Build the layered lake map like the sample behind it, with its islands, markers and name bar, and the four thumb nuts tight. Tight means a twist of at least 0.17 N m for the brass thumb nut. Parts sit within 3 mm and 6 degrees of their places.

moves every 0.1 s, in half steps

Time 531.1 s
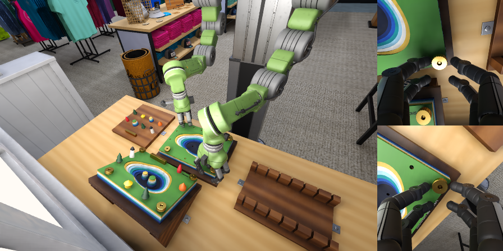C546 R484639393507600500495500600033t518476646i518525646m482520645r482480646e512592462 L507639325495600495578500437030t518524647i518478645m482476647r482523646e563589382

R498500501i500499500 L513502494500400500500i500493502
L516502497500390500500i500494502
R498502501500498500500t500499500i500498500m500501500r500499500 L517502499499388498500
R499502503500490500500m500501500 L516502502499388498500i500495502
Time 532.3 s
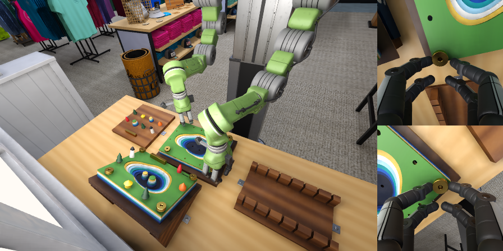C546 R484639394507600502477500597021t518483645i518521647m482505641r482493642e512591462 L513639324505600495571500570025t516523647i518482646m482485645r482515645e563591382

Rm500484491r500517491 Lt502475489i500530485m500528485r500473486
Rt500518492i500469485m500484492r500517492 Lt502477490m500520489r500480490
Rt500513495i500474489m500488495r500513495 Lt502482492i500525488m500516492r500484492
Rt500511496i500477491m500490496r500511496 Lt502488495i500520491m500512495r500488495
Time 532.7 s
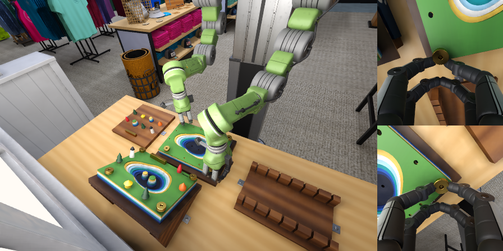C546 R483639394506600502478500597014t518487644i518517645m482504641r482494642e512591462 L513639324505600494571500570010t516513644i518486644m482495641r482506641e563591382

Rt500509497i500479492m500492497r500508497 Lt502491497i500516493m500508497r500492497
Rt500505498i500483494m500496499r500504498 Lt502495498i500512495m500505498r500495498
Rt500503499i500487496m500500501r500500499 L495498509t502498499i500508497m500501500r500499500
Rt500501500i500490497m500503501r500498501 Lt502500500i500504499m500497501r500503501
Rt500501500i500491498m500503501r500498501 Lt501501500i500503499m500497501r500503501
Rt500501500i500495499m500501500r500500501 Lt500499500i500502500m500499500r500501500
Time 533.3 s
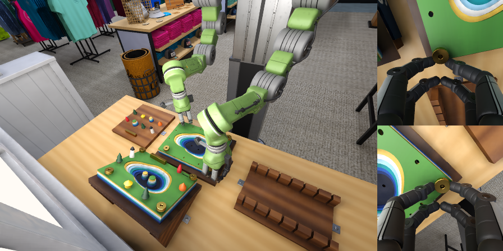C546 R483639394506600502478500597020t519485645i518522647m482507643r482491644e512591462 L513639324505600494571500571014t517514645i518485645m482492643r482509643e563591382

Rt500501499i500498499m500498499r500501499 Li500501499m500502499r500498499
Rt500499499i500499499m500499499r500500499 Lt500500499i500500499m500501499r500499499
Rt500498500i500499500m500501500r500499500 Lt500501500i500500499m500499500r500501500
Rt500497500i500501500m500502500r500498500 Lt500502500i500499500m500498500r500502500
Rt500495500i500502500m500505500r500495500 Lt501505500i500497500m500495500r500505500
Rt500493501i500505500m500513502r500488502 Lt501510501i500492501m500487502r500511502
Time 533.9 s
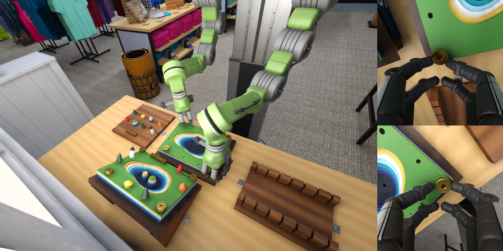C546 R483639394506600502477500597026t519482645i518525646m482509643r482490643e512591462 L513639325505600495571500571018t516516645i518482645m482491643r482510643e563591382

Rt500494501i500505500m500514503r500487502 Lt502512501i500490501m500486503r500512503
Rt500496501i500505500m500512503r500490502 Lt502511502i500494501m500488503r500511503
Rt500497501i500505501m500507502r500494502 Lt502508502i500498501m500493502r500507502
Ri500499500m500504501
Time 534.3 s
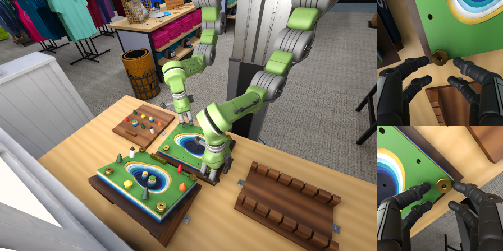C546 R483639394507600502477500597036t519477646i518529646m482523646r482477646e512591462 L512639325505600495571500570039t518529647i518474646m482477646r482523646e563591382

Rt500497501i500496500r500498501 Lt501502501m500498501r500502501
Rt500497501i500495500 Li500501500
Rt500497501 Lt501499500
Rt500497501m500501500
Rt500496501 Lt500498500
Lt500497500
Lt500496499
Ri500498500 L501498502
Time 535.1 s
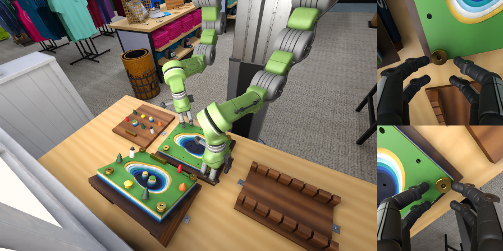C546 R483639394507600501477500597035t519475646i518526647m482525646r482476647e512591462 L512639325505600495571500570038t519529647i518475646m482475647r482525647e563591382

R503498501 L501496502t500496499
R501492502 L499490503
R499484503 L496482506t500497499
R497476503t500501500 L494474507
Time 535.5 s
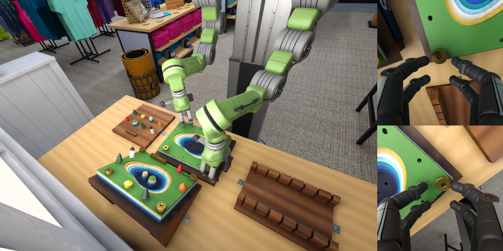C546 R483637394507600501477500597036t519473647i518525647m482525646r482476647e512590462 L512637325505600495571500570034t519525646i518475646m482475647r482525647e562591382

R496472506t500502500 L495474509t500499500
R498478505 L497478508
R500486504i500501500 L499484507
R501492502
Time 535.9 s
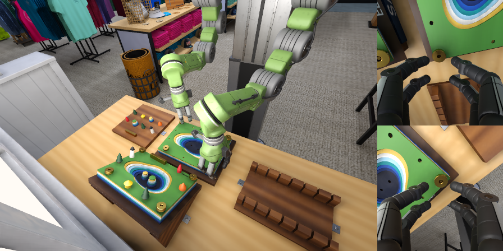C546 R482633395507600501477500597034t519475647i518525647m482525646r482476647e511588462 L511633326505600495571500570034t519525646i518475646m482475647r482525647e561589382

hold
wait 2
Rt500499500i500501500m500501500r500498500
Rt500489503i500511503m500511503r500488503
Rt500475504i500528504m500528504r500471504
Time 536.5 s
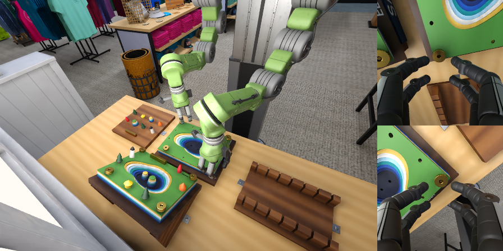C546 R483633395507600502477500597039t519472648i518527647m482527647r482473647e511587462 L511633326505600495571500570034t519525646i518475646m482475647r482525647e561589382

Rt500461501i500541501m500540501r500459501
Rt500464497i500538497m500538497r500462497
hold
Rt500488497
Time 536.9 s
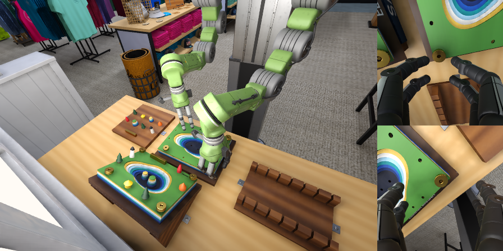C546 R483633395507600502477500597124t519430648i518570648m482570648r482430648e511587462 L511633326505600495571500570034t519525646i518475646m482475647r482525647e561589382

Rm500504499
hold
Rt500501500
Rt500507500i500496500m500495500r500504500
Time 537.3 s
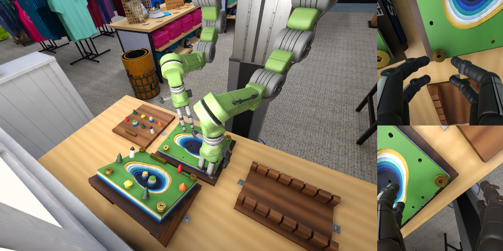C546 R483633395507600502477500597126t519426647i518573647m482574647r482426647e511587462 L511633326505600495571500570034t519525646i518475646m482475647r482525647e561589382

Rt500512500i500490500m500490500r500510500
Rt500511500i500489500m500489500r500511500
Rt500509499i500490499m500489499r500510499
Rt500506499i500490499m500489499r500510499
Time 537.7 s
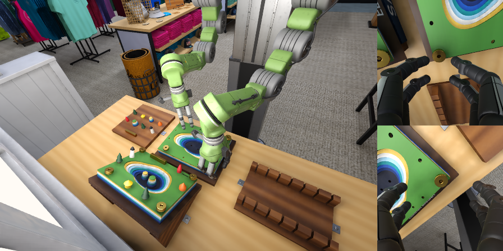C546 R483633395507600502477500597104t519440647i518560647m482560647r482440647e511587462 L511633326505600495571500570034t519525646i518475646m482475647r482525647e561589382

Rt500505500i500490500m500489500r500511500
Rt500505500i500496500m500495500r500505500
Rt500506500i500495500m500495500r500505500
Rt500504500i500499500m500498500r500502500
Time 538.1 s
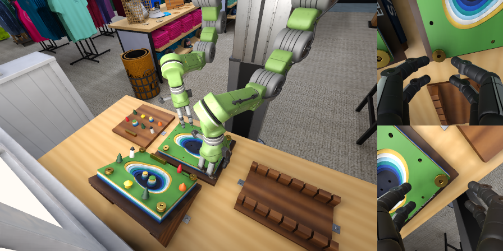C546 R483633395507600502477500597090t519447646i518553647m482551646r482448647e511587462 L511633326505600495571500570034t519525646i518475646m482475647r482525647e561589382

Rt500504501i500487500m500486500r500514500
Rt500499500i500497500m500499500r500502500
Rt500501500i500497500m500497500r500504500
Rt500511499i500488499m500487499r500512499
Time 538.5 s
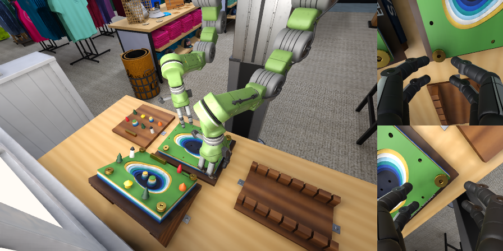C546 R483633395507600502477500597083t519448647i518547647m482546647r482454647e511587462 L511633326505600495571500570034t519525646i518475646m482475647r482525647e561589382

Rt500503500i500496500m500495500r500505500
Rt500506500i500492500m500492500r500508500
Rt500508500i500492500m500492500r500508500
Rt500511500i500488500m500488500r500512500
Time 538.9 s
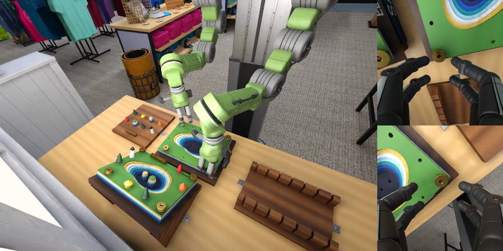C546 R483633395507600502477500597061t519459647i518536647m482534646r482465647e511587462 L511633326505600495571500570034t519525646i518475646m482475647r482525647e561589382

Rt500511500i500488500m500488500r500512500
Rt500512500i500495500m500495500r500505500
Rt500511500i500495500m500496500r500504500
Rt500507498i500488497m500488497r500512497
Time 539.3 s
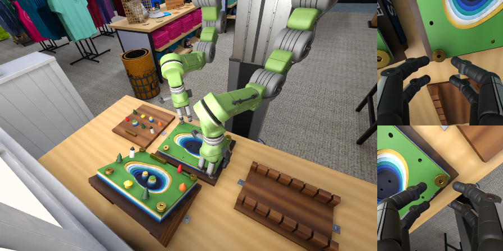C546 R483633395507600502477500597038t519473647i518527647m482526646r482474647e511587462 L511633326505600495571500570034t519525646i518475646m482475647r482525647e561589382

Rt500501500i500499500m500499500r500501500
Rt500503499i500496499m500497499r500504499
Rt500501501i500503501m500505501r500496501
Rm500503501
Rr500497501
hold
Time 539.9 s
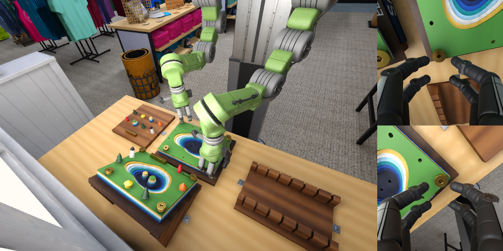C546 R483633395507600502477500597033t519475647i518524646m482525647r482475646e511587462 L511633326505600495571500570034t519525646i518475646m482475647r482525647e561589382

hold
R501502502500502500500
R501506502
R501512502
R501518502
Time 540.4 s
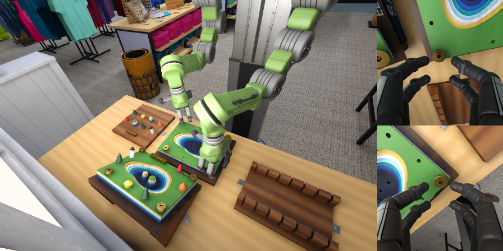C546 R483634395507600502478500598033t519475647i518524646m482525647r482475647e511588462 L511633326505600495571500570034t519525646i518475646m482475647r482525647e561589382

R499520503
R499520503500502500500
R501514502
R502510504
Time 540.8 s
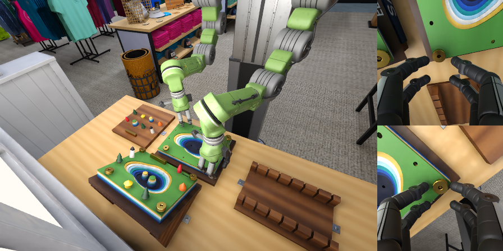C546 R482639395507600502479500598033t519475647i518524646m482525647r482475647e511590462 L511633326505600495571500570034t519525646i518475646m482475647r482525647e561589382

hold
hold
hold
Rt500503500i500498500m500497500r500503500
Rt500505500i500496500m500495500r500505500
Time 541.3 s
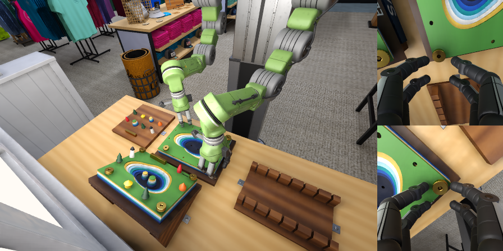C546 R482639395507600501479500598032t519475647i518524646m482524647r482476647e512591462 L511633326505600495571500570034t519525646i518475646m482475647r482525647e561589382

Ri500496500r500505500
Rt500505500i500496500m500495500r500505500
Rt500501500i500499500m500498500r500502500
Rt500506498i500492497m500491497r500509497
Rt500513495i500482493m500483493r500517493
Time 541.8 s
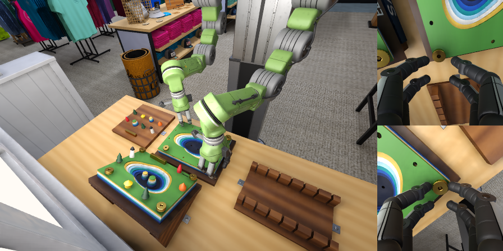C546 R482639395507600501479500598024t519480646i518520646m482518646r482482646e512591462 L511633326505600495571500570034t519525646i518475646m482475647r482525647e561589382

Rt500519492i500473488m500474488r500526488
Rt500518493
Rt500518493i500474489m500486494r500514494
Rt500517494i500476490m500488495r500512495
Rt500515494i500478491m500490496r500510496
Rt500511496i500482494m500494498r500506498
Rt500504499i500492498m500504502r500496502
Rt500499501i500500501m500511504r500489504
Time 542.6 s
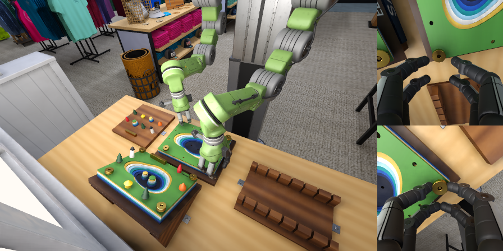C546 R482639395507600501479500598019t519483646i518518646m482506643r482494643e512591462 L511633326505600495571500570034t519525646i518475646m482475647r482525647e561589382

hold
hold
hold
R502500499500508500500t500502499i500497499m500499500r500501500
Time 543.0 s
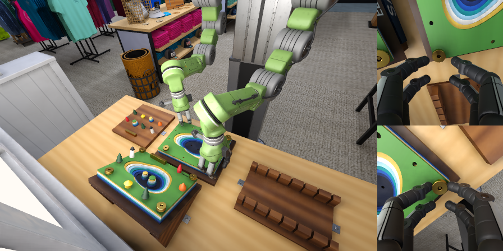C546 R482639395507600501479500598021t519481647i518519647m482516646r482484646e512591462 L511633326505600495571500570034t519525646i518475646m482475647r482525647e561589382

R502500499500516500500t500504499i500494498m500496499r500504499
R501498497500524500500t500505498i500493497m500495498r500505498
R501498497500532500500i500492497m500495498r500505498
R503498497500534500500t500502499i500497499m500501500r500499500
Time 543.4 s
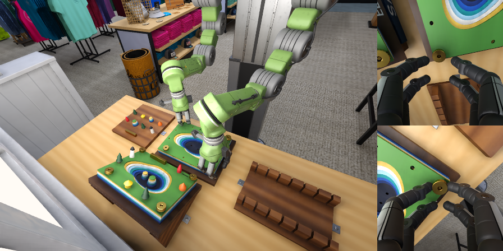C546 R482639395507600500496500600020t519482646i518518646m482512645r482488645e511592462 L511633326505600495571500570034t519525646i518475646m482475647r482525647e561589382

R503498497500536500500t500503499i500496499m500501500r500499500
R500498496500536500500i500496499m500501500r500499500
R500498496500534500500t500505499i500492498m500497499r500504499
R501498497500528500500t500508498i500489497m500494498r500506498
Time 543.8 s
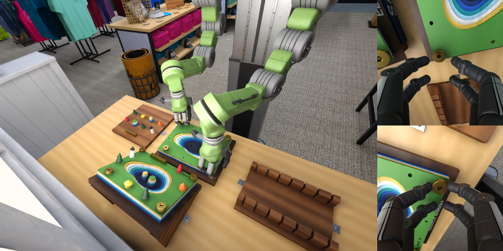C546 R482639393507600499522500598021t519482646i518518646m482512645r482488645e511594462 L511633326505600495571500570034t519525646i518475646m482475647r482525647e561589382

R502500499498520501500t500508497i500488496m500494498r500506498
R500500500498510501500t500506497i500491496m500498499r500502499
Rt500504498i500493498m500503501r500497501
Rt500503499i500495499m500505502r500495502
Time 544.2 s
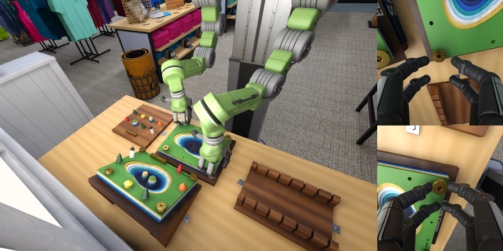C546 R482639393507600498531500595020t518482646i518518646m482508643r482492643e511594462 L511633326505600495571500570034t519525646i518475646m482475647r482525647e561589382

R503498501
R503498501500502500500t500505499i500491498m500499500r500501500
R500500500500510500500i500491497r500502499
R499500498500520500500t500506498
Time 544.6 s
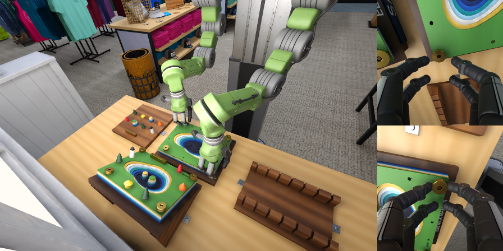C546 R482639393507600497534500594020t518482646i518518646m482510644r482490644e511595462 L511633326505600495571500570034t519525646i518475646m482475647r482525647e561589382

R500498496500532500500i500493498m500500501r500500501
R500498496500542500500t500502500i500497500m500502501r500498501
R498498496500546500500t500501500i500498500m500503501r500497501
R498498496500546500500r500497501
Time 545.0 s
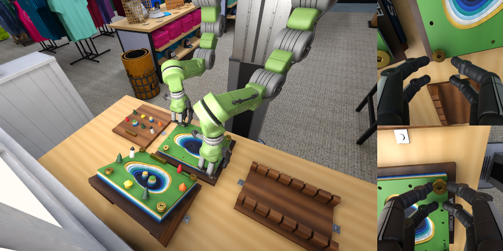C546 R481639392506600496558500581016t518484646i518516646m482511645r482489645e511596461 L511633326505600495571500570034t519525646i518475646m482475647r482525647e561589382

R498498496500538500500m500502501r500498501
R499498498500526500500
R500500500500514500500i500498500
Ri500498499m500501500r500499500
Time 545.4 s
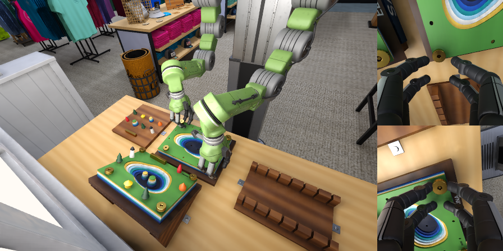C546 R481639391505600495574500567018t518483647i518517647m482513646r482487646e511597461 L511633326505600495571500570034t519525646i518475646m482475647r482525647e561589382

Rt500502500
hold
Ri500499500
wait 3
Rt500499500i500500499m500502501r500498501
Rt500501500i500499500m500500501r500500501
hold
Rt500500499i500499500m500501500r500499500
hold
Rt500501500i500498500m500499500r500501500
Rt500500501i500500499m500501500r500499500
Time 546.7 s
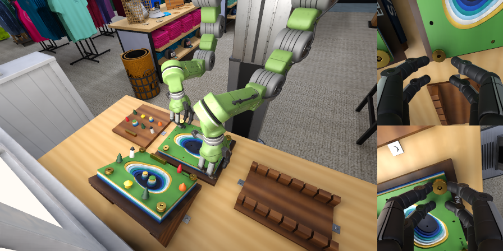C546 R481639391505600495574500567017t518483646i518516647m482515647r482485647e511598461 L511633326505600495571500570034t519525646i518475646m482475647r482525647e561589382

hold
L501500502
Rt500500499i500499500 L500504500
L500510500
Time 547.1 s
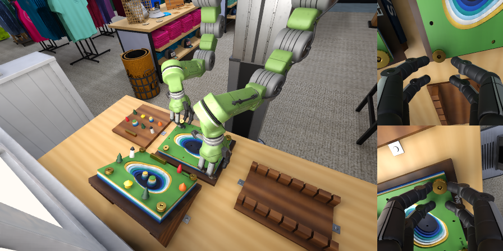C546 R481639391505600495574500567018t518483647i518517646m482516647r482484647e511597461 L511633326505600495571500570034t519525646i518475646m482475647r482525647e561589382

L500516500
L501518502500502500500
L499518503
L498514501
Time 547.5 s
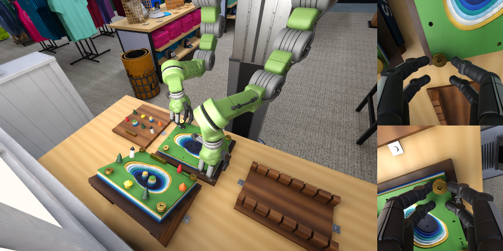C546 R481639391505600495574500567018t518483646i518517646m482516647r482484647e511598461 L510637326505600495571500570034t519525646i518475646m482475647r482525647e561590382

L501508502t500499500i500501500m500502500r500498500
L501504502t500496500i500505500m500505500r500495500
Lm500505500r500495500
Lt500496500i500505500m500505500r500495500
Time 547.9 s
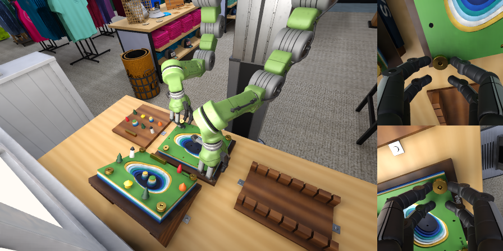C546 R481639391505600495574500567020t518482646i518518646m482516647r482484647e511597461 L510639326505600495572500570028t519522646i518478647m482479647r482521647e561590382

Rt500502500 L503500501t500496500i500505500m500504500r500496500
Rt500505500i500495499m500495499r500505499 Lt500498500i500501500m500501500r500499500
Rm500496499r500504499 Lt500497499i500506498m500506498r500494498
Rt500504499i500496499 Lt500491497i500514495m500514495r500486495
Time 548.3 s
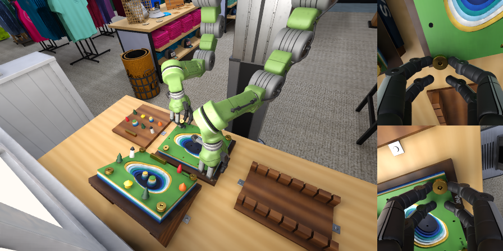C546 R481639391505600495574500567020t518483647i518518647m482513646r482487646e511597461 L510639326505600496572500570023t519519646i518481647m482482646r482518646e561591382

Rt500503499m500499500r500501500 Lt499486495i500522491m500521491r500479491
Ri500495499 Lt499486495i500522491m500518492r500482492
Rm500501500r500499500 Lt500485495i500523491m500512495r500488495
Lt500486495i500521492m500509496r500491496
Ri500496499 Lt500490497i500515495m500504499r500496499
Lt500496499i500507498m500497502r500504502
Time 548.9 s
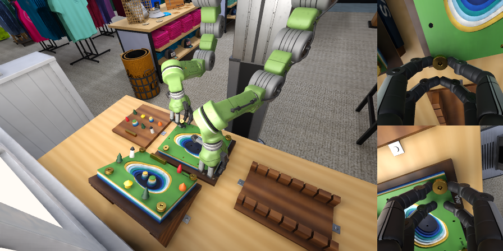C546 R481639391505600495574500567021t518482647i518519647m482513646r482487646e511597461 L510639326505600496572500570019t519517646i518482646m482494642r482506642e561591382

Lt500497499i500506498m500496502r500505502
Lt500497499m500496502
L503500501500502500500t500497499i500506498m500496501r500503501
L500500500500514500500
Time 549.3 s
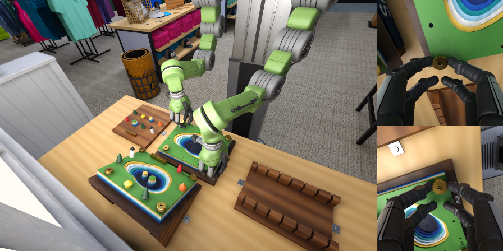C546 R481639391505600495574500567021t518482647i518519647m482513646r482487646e511597461 L510639326505600496572500570020t519518646i518482647m482490645r482510644e561591382

L499500498498532501500i500507498m500499500r500500501
L497500497498556501500t500495498i500510497m500503499r500497499
L492500497500574500500t500494499i500510497m500505499r500496499
L490500498500584500500t500496499i500510497m500503499r500497499
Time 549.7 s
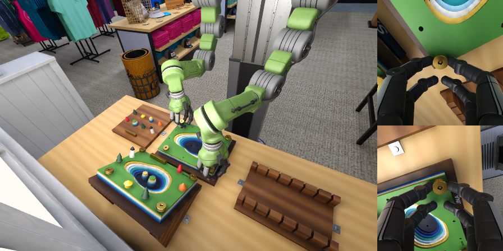C546 R481639391505600495574500567018t518483647i518518647m482513646r482487646e511597461 L509639325503600493592500539019t519516646i518481647m482491644r482509644e562590382

L488500503501588502500t499498500i500507498m500499501r500501501
L487500510501590502500t499502500i500502499m500492502r500507502
Rt500501500 L488500516502590499500
L487500521502590499500t500501500
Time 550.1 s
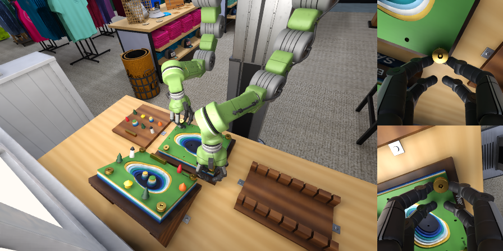C546 R481639391505600495574500567020t519484647i518520647m482513646r482487646e511597461 L506639323498600492597500476019t518518646i518483647m482487646r482513646e562590382

L488498523503588501500t500499500m500496501r500504501
L490498522503588501500r500503501
Rt500500499i500496499m500503501r500497501 L493498518502588499500i500497501
Rt500502499i500496499m500500501r500500501 L496498511500574500500
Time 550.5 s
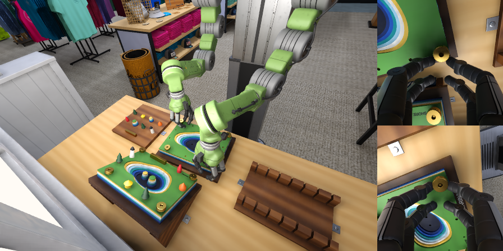C546 R481639391505600495574500567019t519483647i518518647m482514646r482486646e511597461 L504639327494600496563500423017t518517646i518484646m482483646r482516647e562589383

L497500503500554500500
Rm500499500r500501500 L499500503500532500500
L501500502
Li500501500
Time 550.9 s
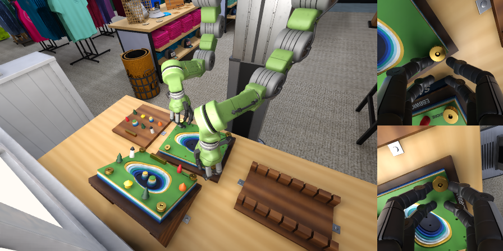C546 R481639391505600495574500567020t519483647i518519647m482514647r482486647e511597461 L503639328494600497541500409018t518517646i518482646m482483646r482517647e562588383

hold
Rt500502500i500496500 Lt500503500i500499500m500498500r500503500
Rt500501500i500498500 Lt500508500i500492500m500492500r500508500
Rt500499500i500501500 Li500491500r500508500
Rm500501500r500499500 Li500490500
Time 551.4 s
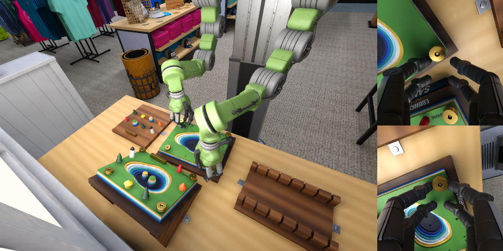C546 R481639391505600495574500567022t519482647i518520648m482514647r482486647e511597461 L503639328494600497541500409031t518524646i518477646m482477646r482523647e562589383

Rt500498500i500502500m500503500r500497500 Li500492501
Rt500497500i500503500m500504500r500496500 Li500494501
Rt500495500i500505500m500506500r500494500
Rt500491500i500505499m500509500r500491500
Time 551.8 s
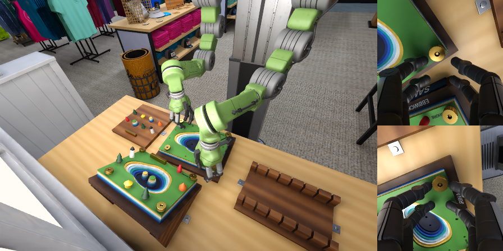C546 R481639391505600495574500567029t519479647i518523648m482518647r482482647e511597461 L503639328494600497541500409036t518525646i518473646m482475646r482525647e562589383

Rt500491500i500503499m500508500r500492500
Rt500493500 Li500498501
Rt500496500 Li500499501
hold
Li500500501
Rt500502500
R501498502t500503500 Li500500501
